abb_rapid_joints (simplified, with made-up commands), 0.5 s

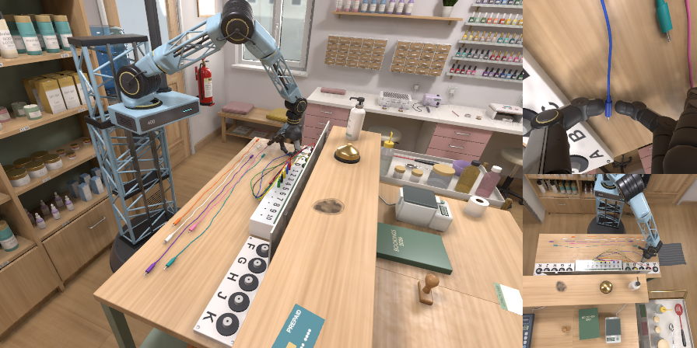R joints -19 57 31 97 -38 39 -94, 574 455 7, -6 2 -100, -95 30 6, 14, tips 0 -20 158, 30 125 157, 0 18 160, -30 125 157. Torso joints 591. Camera 1168 -727 682, -46 72 -52, 83 56 4
MoveAbsJ [-18.7,56.7,30.6,96.9,-37.5,38.8,-94.0], v10, fine, tool0;
g_MoveTo 14.4;
Set_thumb [0.0,-20.1,157.8];
Set_index [30.3,124.6,157.0];
Set_middle [0.0,17.7,160.3];
Set_ring [-30.3,124.9,156.7];
Set_torso [590.7];

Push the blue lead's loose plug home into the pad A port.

MoveAbsJ [-18.7,56.9,30.5,96.8,-37.6,38.7,-94.0], v10, fine, tool0;
g_MoveTo 1.7;
Set_thumb [0.0,-14.0,157.9];
Set_index [30.3,124.5,157.1];
Set_middle [0.0,9.9,160.4];
Set_ring [-30.3,124.4,156.8];
